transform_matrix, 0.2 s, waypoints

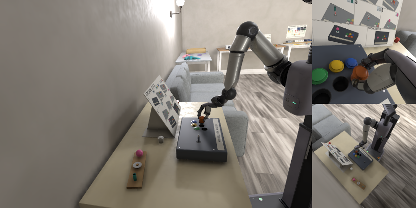R 464 -181 86, 39 19 -90, 43 -90 0, 23, tips 13 21 104, 20 57 105, 5 57 105, -8 36 47. Base. Camera 716 707 553, 0 -93 -37, -100 4 -9
matrix: 0.811 0.434 0.391 0.464 0.391 -0.901 0.189 -0.181 0.435 0.000 -0.901 0.086; gripper: 0.023; thumb: 0.013 0.021 0.104; index: 0.020 0.057 0.105; middle: 0.005 0.057 0.105; ring: -0.008 0.036 0.047
base: 0.000 0.000 0.000

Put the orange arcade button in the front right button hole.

matrix: 0.815 0.434 0.384 0.465 0.389 -0.901 0.191 -0.185 0.429 -0.006 -0.903 0.080; gripper: 0.008; thumb: 0.014 0.034 0.101; index: 0.019 0.050 0.103; middle: 0.005 0.051 0.103; ring: -0.008 0.036 0.046
